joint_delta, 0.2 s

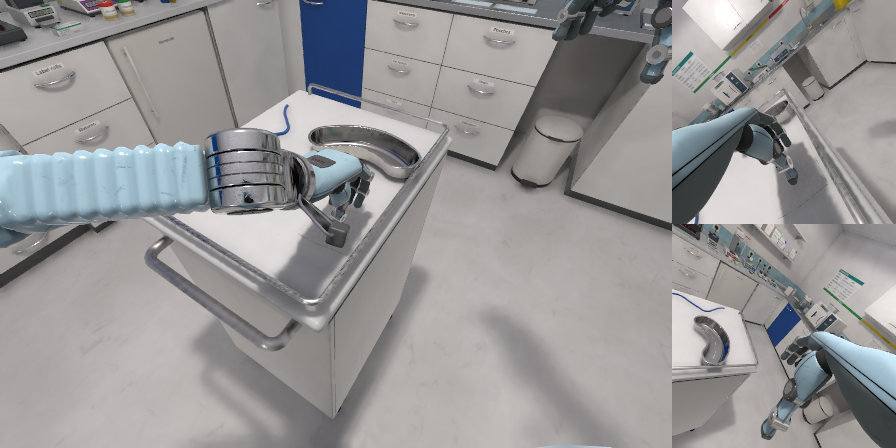R joints 1 91 44 108 88 -81 20, 454 -420 1198, 0 0 -100, 100 0 0, 108, tips 16 23 126, 25 155 127, 7 155 127, -11 156 122, -28 156 103. L joints 78 43 -70 123 40 -64 62, 466 -104 970, 0 0 -100, -74 68 0, 47, tips 16 -57 127, 25 -121 127, 6 -121 127, -11 -122 122, -28 -125 106. Torso joints 380. Camera 126 -17 1335, 65 -14 -75, -21 -98 0

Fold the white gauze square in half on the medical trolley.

R500500501500500500500500 L478492488494469507502501t500500500i500500500m500500500r500500500l500500500
